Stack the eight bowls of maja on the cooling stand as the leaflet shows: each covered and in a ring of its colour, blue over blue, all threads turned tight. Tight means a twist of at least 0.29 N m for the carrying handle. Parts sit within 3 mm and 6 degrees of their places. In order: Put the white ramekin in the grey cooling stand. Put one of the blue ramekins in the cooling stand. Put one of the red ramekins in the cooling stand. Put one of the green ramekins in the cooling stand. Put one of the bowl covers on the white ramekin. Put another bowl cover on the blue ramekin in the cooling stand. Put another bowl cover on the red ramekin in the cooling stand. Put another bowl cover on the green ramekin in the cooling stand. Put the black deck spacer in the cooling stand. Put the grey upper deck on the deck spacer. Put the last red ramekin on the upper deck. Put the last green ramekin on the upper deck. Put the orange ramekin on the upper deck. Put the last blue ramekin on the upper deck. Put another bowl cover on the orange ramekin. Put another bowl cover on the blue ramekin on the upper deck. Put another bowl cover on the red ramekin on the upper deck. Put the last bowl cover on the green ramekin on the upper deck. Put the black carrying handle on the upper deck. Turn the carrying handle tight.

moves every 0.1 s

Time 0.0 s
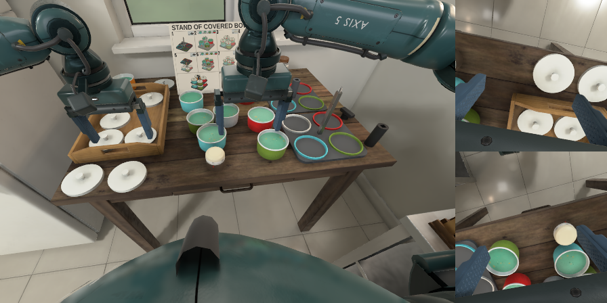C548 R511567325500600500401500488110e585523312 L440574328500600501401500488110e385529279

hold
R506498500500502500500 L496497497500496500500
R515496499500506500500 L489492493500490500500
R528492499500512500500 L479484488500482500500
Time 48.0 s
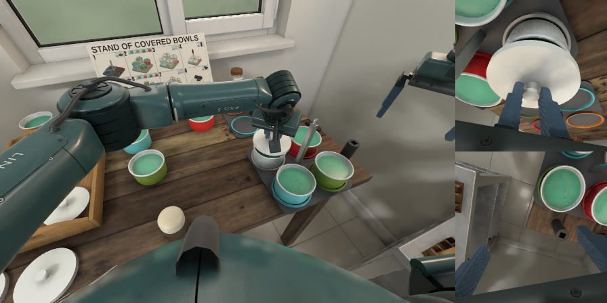C548 R597564326500600501421500562110e631535264 L534596353516590540408500538020e455542305

L500500500500500499500
hold
hold
L499505500
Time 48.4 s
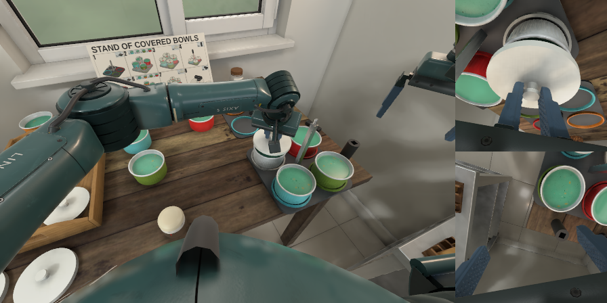C548 R597564326500600501421500562110e631535264 L534596353517590540408500538020e455542305

L499510500
L499512500
L500510500
L500509500
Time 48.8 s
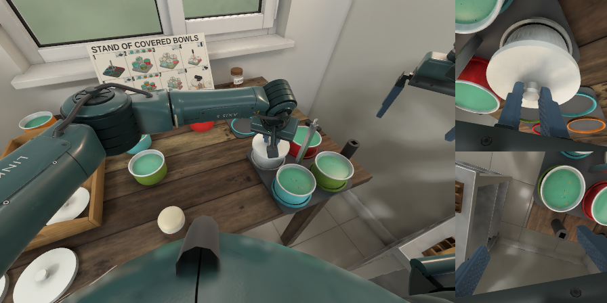C548 R597564326500600501421500562110e631535264 L534600353517590540408500538020e455544305

L500508500
hold
L500502500
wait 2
L500501500499500500516
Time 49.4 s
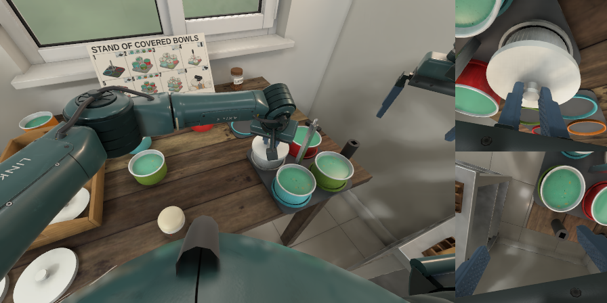C547 R597564326500600501421500562110e631535264 L534602353517590540408500538020e455545305

hold
hold
hold
hold
hold
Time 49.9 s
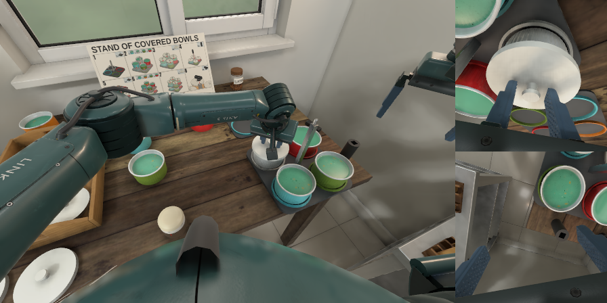C548 R597564326500600501421500562110e631535264 L534602353517591539408501538036e455546305

L499493500
L498482500
L487476497498498501500
L468479491495494503500
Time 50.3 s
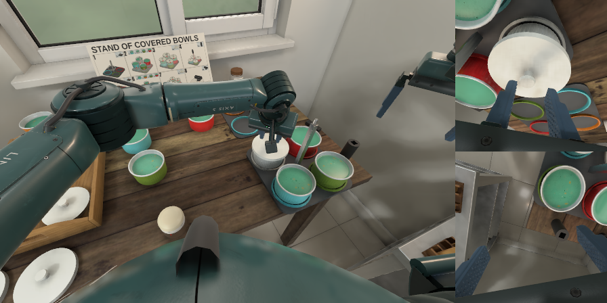C548 R597564326500600501421500562110e631535264 L530595352515591538407501536036e453542306

L451486487492490503500
L443493485491488503500
L440498484490488503509
L440499483490488503500
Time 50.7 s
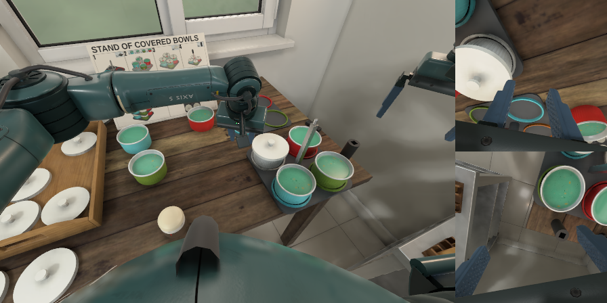C548 R597564326500600501421500562110e631535264 L507592346506596528402501521044e435539306

L440499483490488502500
L441499483490488502500
L440499483489488501500
L440500483489488501500
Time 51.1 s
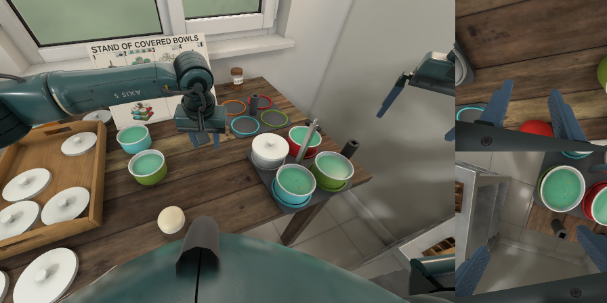C548 R597564326500600501421500562110e631535264 L482591339502599515400501504045e416538301

L441502483489488501500
L442503483489488500500
L441504483489488500500
L442506483489488499500
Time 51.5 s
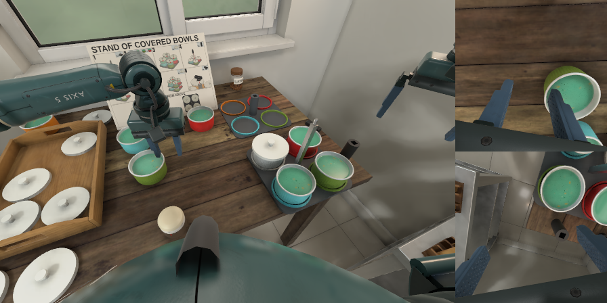C548 R597564326500600501421500562110e631535264 L461592333500600502401501489045e398539292

L443508482490488499500
L443509483490488499500
L444510483490488498500
L445511484490488497500
